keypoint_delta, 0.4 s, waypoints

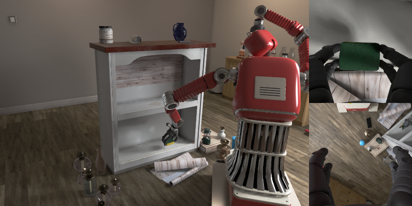R 694 165 1713, 0 100 0, -97 0 24, 126, tips 18 -74 147, 18 74 147, -18 74 147, -18 -74 147. L 131 942 1821, -22 92 33, 83 0 56, 73, tips 18 44 147, 18 -45 146, -18 -51 146, -18 46 146. Camera 1082, 0 32 95, 100 -1 0

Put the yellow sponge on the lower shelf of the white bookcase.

R500500500500500500500501500 L491537516492496503500497508t500499500i500502500m500500500r500500500
